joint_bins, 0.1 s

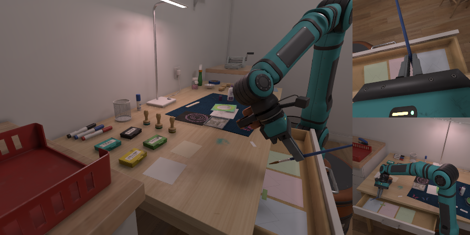R joints 22 11 107 37 82 55, 678 -111 70, 0 65 -76, 100 0 0, 8. Camera 1222 -184 352, -80 -47 -37, -51 86 0

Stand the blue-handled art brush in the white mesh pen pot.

130 128 124 122 131 127 0
